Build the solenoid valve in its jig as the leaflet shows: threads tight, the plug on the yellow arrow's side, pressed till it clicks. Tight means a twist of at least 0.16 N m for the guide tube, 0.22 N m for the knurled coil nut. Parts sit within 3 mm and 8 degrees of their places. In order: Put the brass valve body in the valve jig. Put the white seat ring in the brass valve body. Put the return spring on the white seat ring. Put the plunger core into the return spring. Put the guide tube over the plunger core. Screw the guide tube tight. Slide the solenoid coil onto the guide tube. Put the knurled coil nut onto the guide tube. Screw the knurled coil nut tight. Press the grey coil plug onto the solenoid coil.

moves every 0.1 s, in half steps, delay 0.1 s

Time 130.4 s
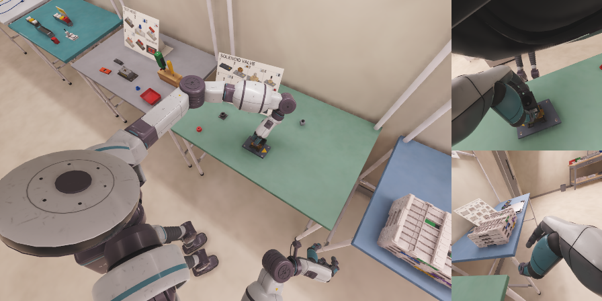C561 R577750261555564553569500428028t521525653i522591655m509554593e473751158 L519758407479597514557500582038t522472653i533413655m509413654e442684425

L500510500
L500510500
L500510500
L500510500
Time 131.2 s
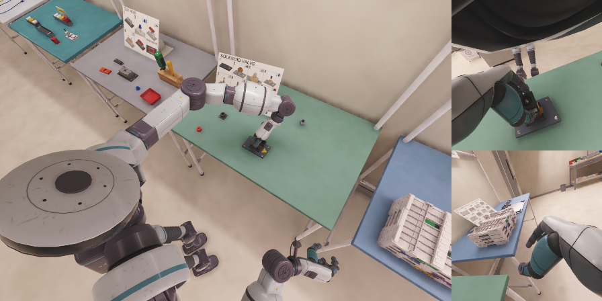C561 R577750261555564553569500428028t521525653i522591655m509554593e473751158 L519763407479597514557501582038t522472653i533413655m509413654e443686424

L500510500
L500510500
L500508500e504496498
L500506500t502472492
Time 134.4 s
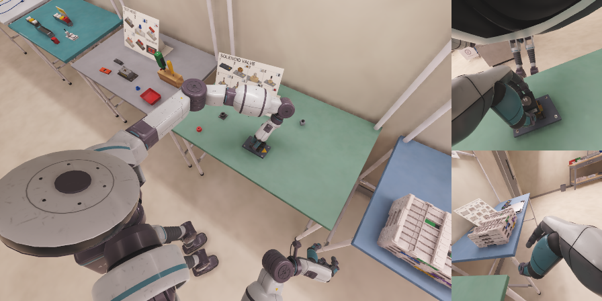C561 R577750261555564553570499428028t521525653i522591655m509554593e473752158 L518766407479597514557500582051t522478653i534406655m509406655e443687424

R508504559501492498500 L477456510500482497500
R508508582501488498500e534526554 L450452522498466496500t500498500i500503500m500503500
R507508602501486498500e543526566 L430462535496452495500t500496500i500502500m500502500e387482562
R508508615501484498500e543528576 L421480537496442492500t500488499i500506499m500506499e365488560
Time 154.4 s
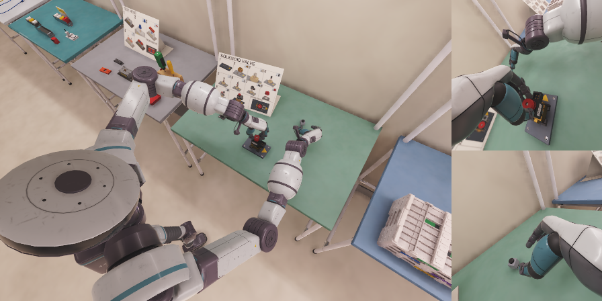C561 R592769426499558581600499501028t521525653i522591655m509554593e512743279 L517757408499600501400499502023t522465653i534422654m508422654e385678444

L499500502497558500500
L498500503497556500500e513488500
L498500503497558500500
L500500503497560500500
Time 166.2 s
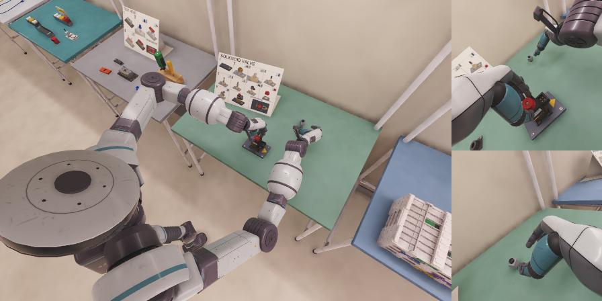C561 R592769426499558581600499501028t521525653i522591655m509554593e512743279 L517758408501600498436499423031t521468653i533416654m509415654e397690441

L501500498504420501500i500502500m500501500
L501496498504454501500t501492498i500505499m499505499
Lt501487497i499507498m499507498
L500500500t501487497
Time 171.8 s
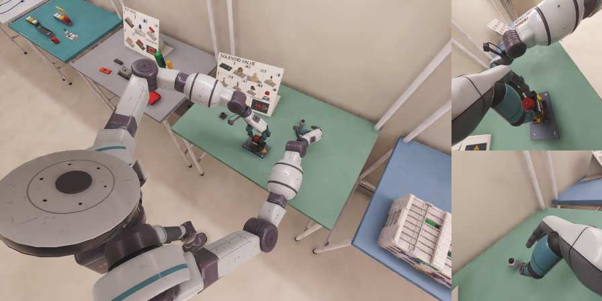C561 R592769426499558581600499501028t521525653i522591655m509554593e512743279 L517758408499600499403499526034t522470653i534415654m509414654e387672444

L501500498501440498500e481546498
L498504499501436498500e486562495
L502498501504432498500e498560493
L502498501504424498500
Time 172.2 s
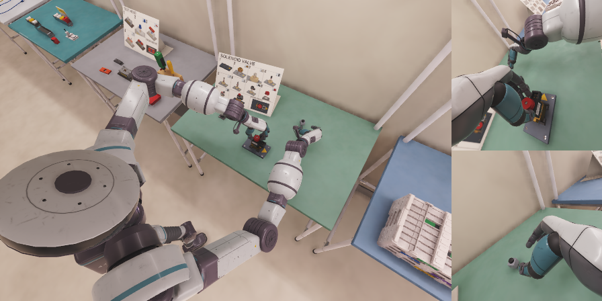C561 R592768426499558581600499501028t521525653i522591655m509554593e512742279 L517757408499600499402499480034t522470653i534415654m509415654e385683443

L501502498503416500500t500498500i500501500m501501500
L504498498503410500500t500497500
L504500498503408500500t500493499i499503500m500502500e579528485
L501502498504406501500t499498500i500502500m500502500
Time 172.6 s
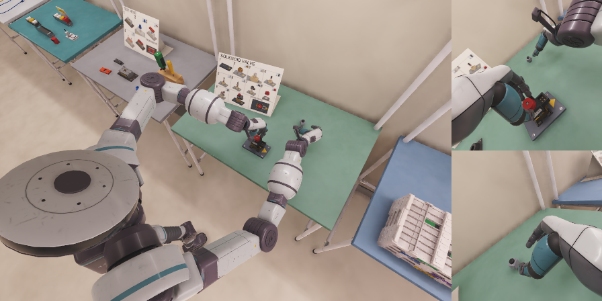C561 R592769426499558581600499501028t521525653i522591655m509554593e512743279 L517758408501600498434499425030t522467653i534416654m509416654e396690441

L501498498503414502500t500498500i500501500m500501500
L503498500503448502500t501494499i500501500m500502500e561514484
Lt502489497i499504499m500504499
L500500500t502487497i499505499m499505499
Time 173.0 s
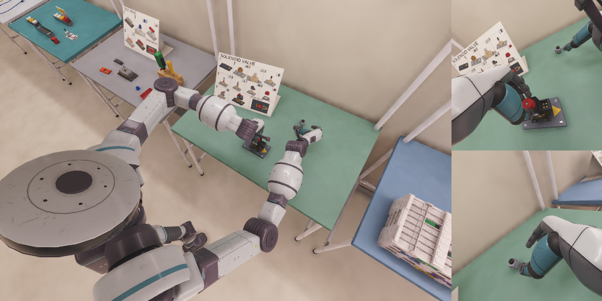C561 R592769426499558581600499501028t521525653i522591655m509554593e512743279 L518758408501600499469499405025t521464653i534418654m509418654e407694438

Lt501488497i499506499m500505498
hold
L502500501502508501500m500505498
L500500503500542500500
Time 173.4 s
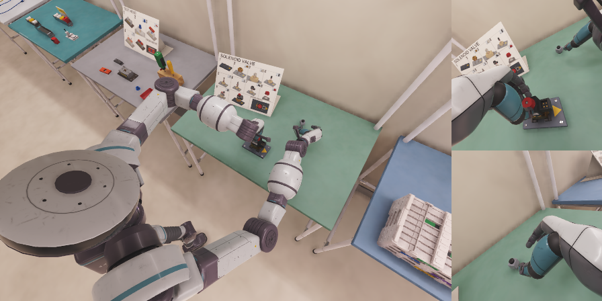C561 R592769426499558581600499501028t521525653i522591655m509554593e512743279 L517758408500600500467500406023t522463652i533419654m509419654e407694438

L499500502500576500500t501488497
L497500500498592499500e413468521
L499500502498592499500
L500500503497588498500
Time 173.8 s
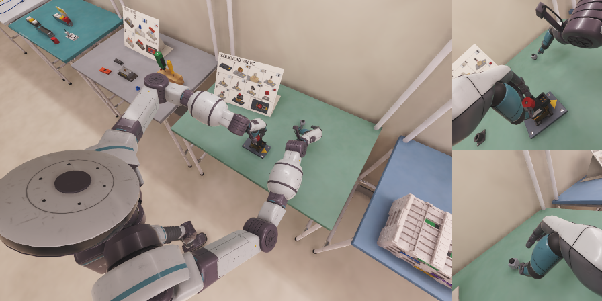C561 R592768426499558581600499501028t521525653i522591655m509554593e512743279 L517758408499600501419500442023t522463653i533419654m509419654e392688442

L500500500496584499500e443472509
L500500500496578499500e464464508
L502500501497572498500e484450508
L502500501497568498500e502440507
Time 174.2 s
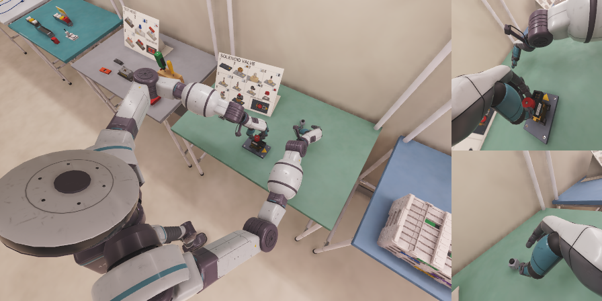C561 R592769426499558581600499501028t521525653i522591655m509554593e512743279 L517758408499600501400499496023t522463653i533419654m509419653e385681443

L502500501497564500500e512446504
L503500500497560500500
L503500500497558500500
L500500500497558500500e524502498
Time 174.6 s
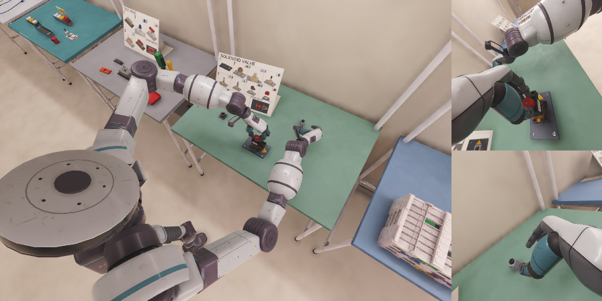C561 R592769426499558581600499501028t521525653i522591655m509554593e512743279 L517758408500600501408500540023t522463653i533419654m509419654e388674444

L500500500497558500500t499488497m500505499
L501500498499560502500
L501500498499568502500e552522492
L502500497499580502500
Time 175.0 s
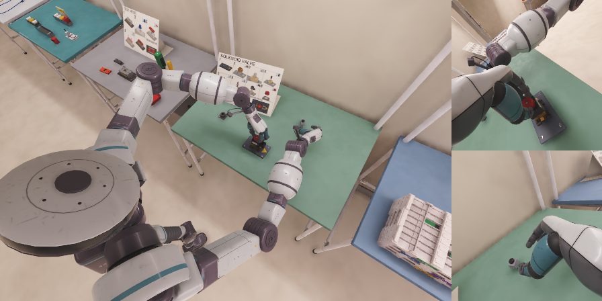C561 R592769426499558581600499501028t521525653i522591655m509554593e512743279 L517758408501600500435500576023t521463653i533419654m509419654e395677443

L501500498499590502500e583520483
L501500498500594503500
L502500497500594503500e602508473
L502500497500594503500
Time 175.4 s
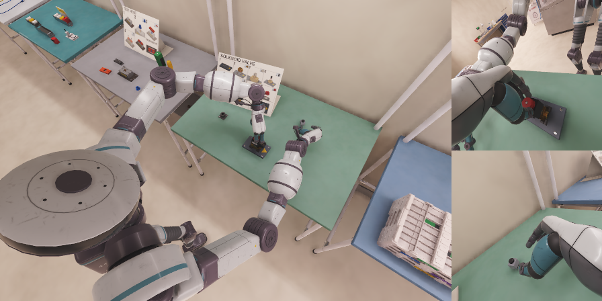C561 R592769426499558581600499501028t521525653i522591655m509554593e512743279 L518758408502600499497501600023t521462653i533419654m509419654e412681439

L501500498502594504500e598498464
L500502497502594504500
L500500497503594502500e585490465
L500500497503596502500
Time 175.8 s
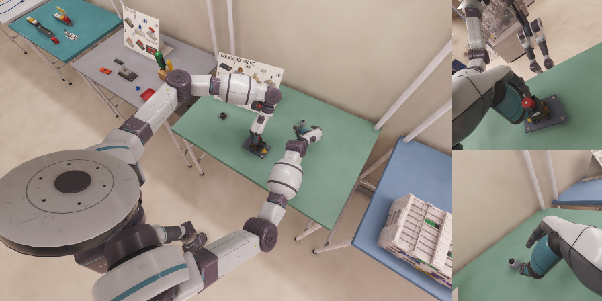C561 R592769426499558581600499501028t521525653i522591655m509554593e512743279 L518758408502600498561500579023t520462653i533419654m509419654e430681432

L498500499505574504500
L498500499505536504500
L497500500503512502500
Le507492498
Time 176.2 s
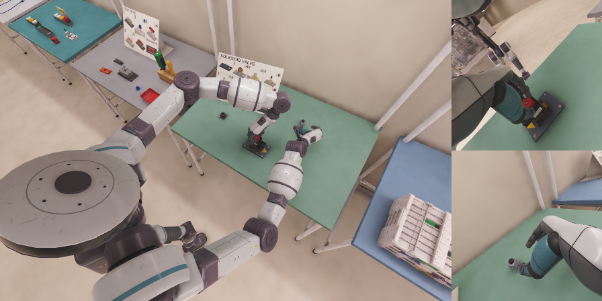C561 R592769426499558581600499501028t521525653i522591655m509554593e512743279 L518758408501600499584500554023t524463653i533419654m508419654e436680429

hold
hold
Lt496488497
L498500499500500500500t498494498i500502499m500503499
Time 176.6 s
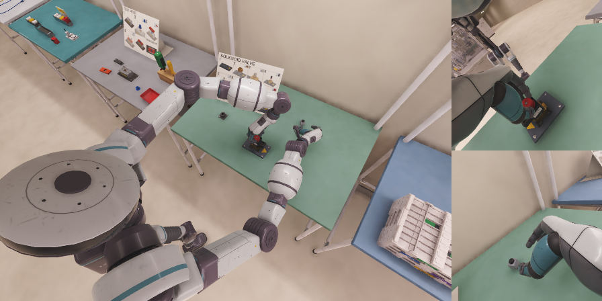C561 R592769426499558581600499501028t521525653i522591655m509554593e512743279 L518758408500600500584500554023t524463653i533419654m509419654e437679429

Lt501500500i499500500m500501500
Lt500501500i500499500m500499500
L500500500i500499500
Lt499500500i500498500m500498500
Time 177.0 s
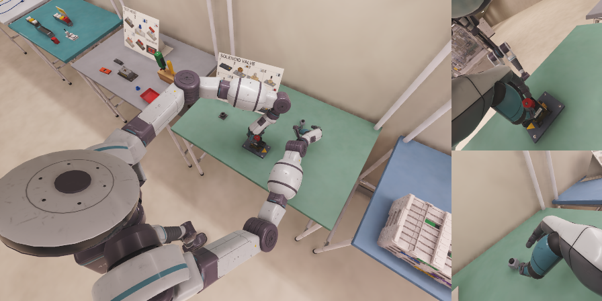C561 R592769426499558581600499501028t521525653i522591655m509554593e512743279 L518758408500600500584500554027t525466653i533418654m508418654e437679429

Lt499500500i500498500m500498500
Lt499503500i500497500m500496500
Lm500497500
Lt499503499
hold
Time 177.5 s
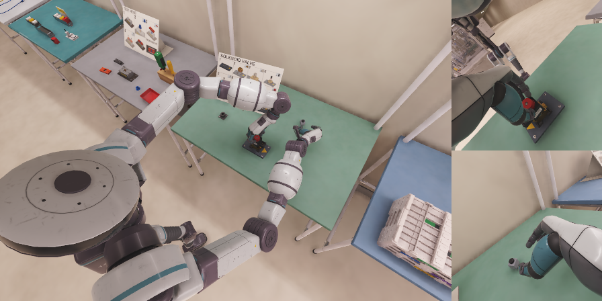C561 R592769426499558581600499501028t521525653i522591655m509554593e512743279 L518758408500600500584500554033t524468653i533415654m509415654e437679429

L500500500500480500500t499501500
L500500500500442500500t498501500i501499500
L499502502500414500500e444510527
L498502503498406499500t499500500
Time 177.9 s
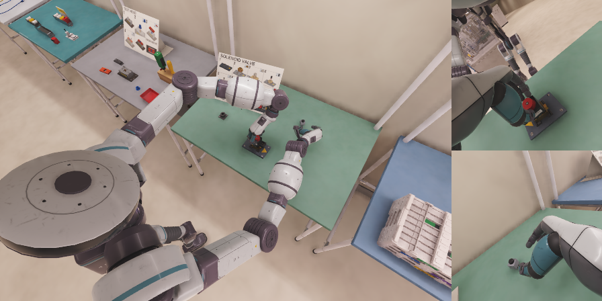C561 R592769426499558581600499501028t521525653i522591655m509554593e512743279 L518758408500600500560500580035t522470653i534414654m509415654e431681431

L498498503498406499500e416502536
L499498502498404499500
L500498500500426497500
L499498502498462496500m501499500
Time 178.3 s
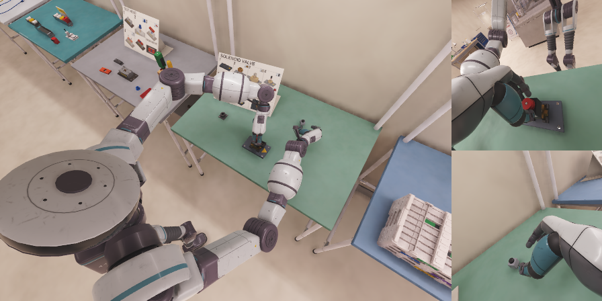C561 R592769426499558581600499501028t521525653i522591655m509554593e512743279 L518758408499600501500499600035t522470653i534414654m509415654e415681438

L500500500
hold
hold
hold
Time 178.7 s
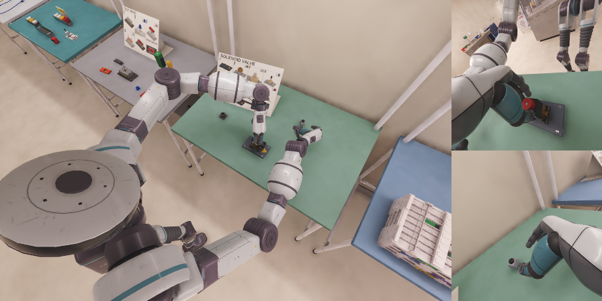C561 R592769426499558581600499501028t521525653i522591655m509554593e512743279 L518758408500600500495500600035t522470653i534414654m509414654e413682439

Li500501500m500502500
Lt499496500i500504500m500505500
hold
Li500504500m500505500
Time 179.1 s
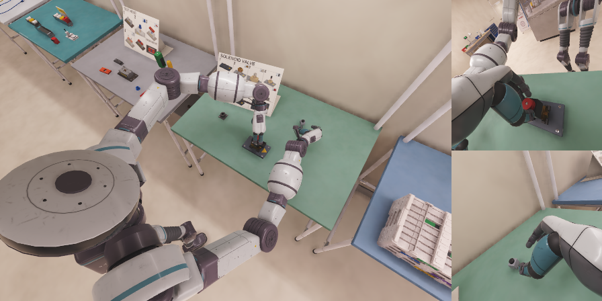C561 R592769426499558581600499501028t521525653i522591655m509554593e512743279 L518758408501600500495500600029t521467653i534417654m509418654e412682439

Lt500497500i500504500m500505500
Lt500502500i500504500m500502500
Li500504500m500499500
Lt501491498i499503499m499505498
Lt502480495i498508497m499510496
Lt502482496i498507498m499509497
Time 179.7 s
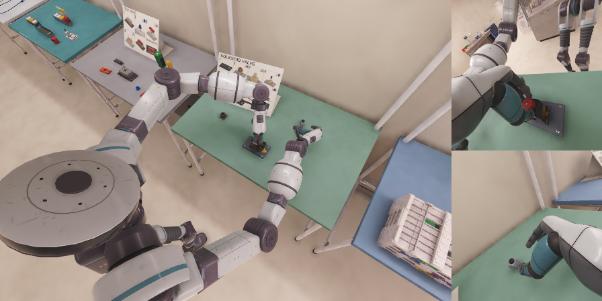C561 R592769426499558581600499501028t521525653i522591655m509554593e512743279 L518758408500600500495500600024t521465653i534421654m509420654e412682439

L500500500500502500500t501483496i499508498m499509497
L500500500500512500500t501482495m500510496
L500502500500522500500t501481495i499510497m500511496e525494491
L500502500500528500500
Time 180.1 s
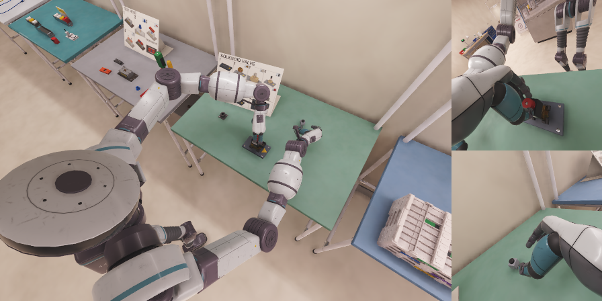C561 R592769426499558581600499501028t521525653i522591655m509554593e512743279 L518758408501600499504501600023t522464653i534421654m509420654e415681438

L500502500502528501500t501479494i498511497m500512496
L498502499502528501500t500476492i498513496m499514494
L497502500502528501500t499473491i498514495m499514494
L497502500500522503500
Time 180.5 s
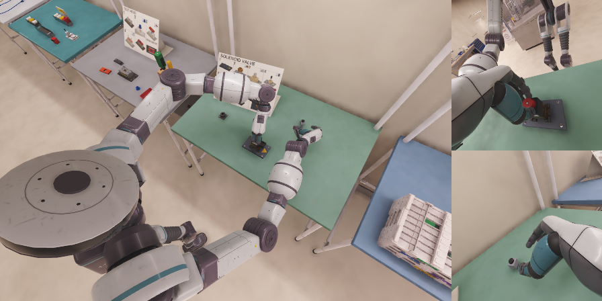C561 R592769426499558581600499501028t521525653i522591655m509554593e512743279 L518758408501600499524500597022t525464653i534421654m508422654e420682436

L497502500500516503500t497474491
L497502500502512501500t496474491i498513496
L497502500502510501500
L497500500502510501500
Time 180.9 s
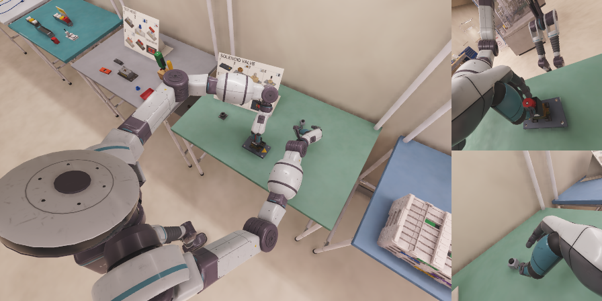C561 R592769426499558581600499501028t521525653i522591655m509554593e512743279 L518758408501600499532501595021t526464653i534421654m507422654e423682435

L497502500502512501500t495474491
L500500500500496500500
L500500500500492500500t494474491
hold
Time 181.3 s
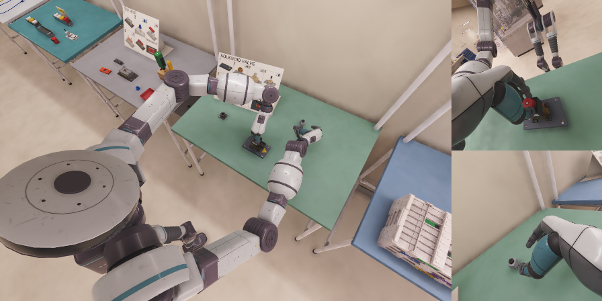C561 R592769426499558581600499501028t521525653i522591655m509554593e512743279 L518758408501600499531501595021t524464653i534421654m507422654e423682435

hold
hold
Lt496485496i499507498m501507497
Lt500499500i500501500m500501500
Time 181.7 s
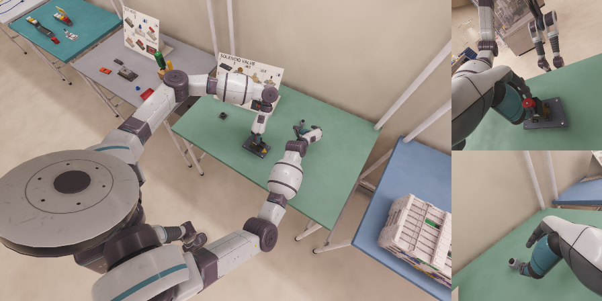C561 R592769426499558581600499501028t521525653i522591655m509554593e512743279 L518758408501600499532501595024t525465653i534420655m508422654e423682435

Lt500501500i500499500m500499500
hold
Lt499500500i500499500m500498500
Lt499500500i500499500m500498500
Lt500504500i500495500m500495500
Lt498507500i500493500m500492500
Lm501493500
